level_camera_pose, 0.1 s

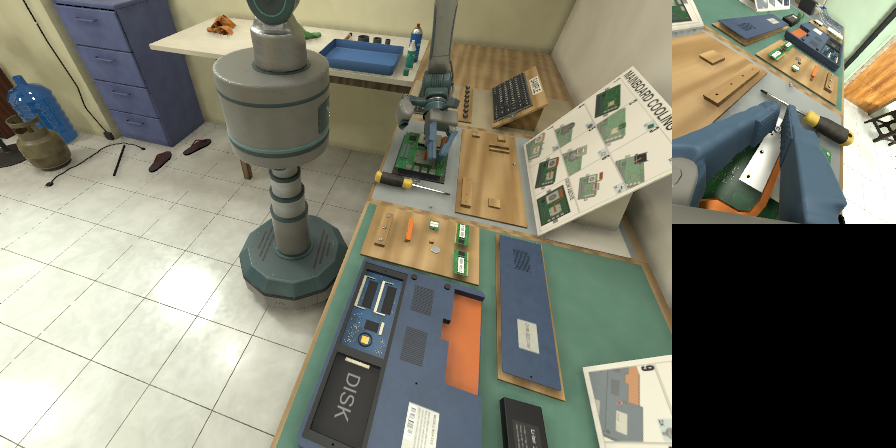R 276 480 724, -11 45 -89, -99 -13 6, 7. Base. Camera 1360, 1 72 70, 100 -2 0
R569620431489545411401487506007 B500500500

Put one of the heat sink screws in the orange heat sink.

R569620431489545411401487506005
